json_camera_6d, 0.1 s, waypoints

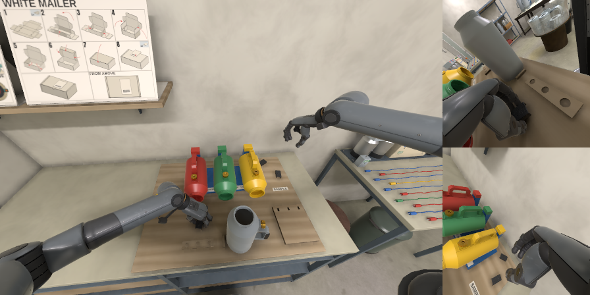R 297 -27 620, -1 75 66, -50 -57 65, 32, tips 17 23 124, 26 71 124, 6 71 125, -13 40 67. L -97 334 673, 0 75 66, -99 -9 10, 31, tips 17 -23 123, 26 -71 125, 6 -71 124, -13 -40 67. Base. Head -5 41. Camera 724, 0 -75 -66
{"right": {"position": [0.297, -0.027, 0.620], "rotation": [-0.867, 0.324, -0.378, -0.498, -0.573, 0.651], "gripper": 0.032, "thumb": [0.017, 0.023, 0.124], "index": [0.026, 0.071, 0.124], "middle": [0.006, 0.071, 0.125], "ring": [-0.013, 0.040, 0.067]}, "left": {"position": [-0.097, 0.334, 0.673], "rotation": [-0.136, 0.655, -0.743, -0.991, -0.090, 0.103], "gripper": 0.031, "thumb": [0.017, -0.023, 0.123], "index": [0.026, -0.071, 0.125], "middle": [0.006, -0.071, 0.124], "ring": [-0.013, -0.040, 0.067]}, "base": [0.000, 0.000, 0.000], "head": [-0.086, 0.721]}

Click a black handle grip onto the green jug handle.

{"right": {"position": [0.297, -0.027, 0.620], "rotation": [-0.865, 0.328, -0.379, -0.501, -0.571, 0.650], "gripper": 0.032, "thumb": [0.018, 0.022, 0.123], "index": [0.026, 0.071, 0.124], "middle": [0.006, 0.072, 0.125], "ring": [-0.013, 0.040, 0.067]}, "left": {"position": [-0.097, 0.334, 0.673], "rotation": [-0.128, 0.653, -0.747, -0.992, -0.088, 0.093], "gripper": 0.012, "thumb": [0.017, -0.027, 0.123], "index": [0.026, -0.066, 0.125], "middle": [0.006, -0.066, 0.124], "ring": [-0.013, -0.040, 0.066]}, "base": [0.000, 0.000, 0.000], "head": [-0.068, 0.723]}
